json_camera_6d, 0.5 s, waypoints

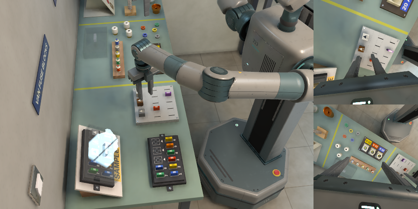R -79 -471 1519, 1 63 77, 46 69 -57, 128. L -51 -47 1422, 2 63 77, 83 -44 35, 42. Camera 1174, -1 -63 -77
{"right": {"position": [-0.079, -0.471, 1.519], "rotation": [0.889, -0.358, 0.284, 0.457, 0.685, -0.567], "gripper": 0.128}, "left": {"position": [-0.051, -0.047, 1.422], "rotation": [-0.561, -0.635, 0.531, 0.828, -0.442, 0.345], "gripper": 0.042}}

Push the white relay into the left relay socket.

{"right": {"position": [-0.078, -0.471, 1.519], "rotation": [0.889, -0.357, 0.285, 0.457, 0.685, -0.567], "gripper": 0.128}, "left": {"position": [-0.086, -0.080, 1.492], "rotation": [-0.210, -0.753, 0.624, 0.978, -0.167, 0.127], "gripper": 0.042}}
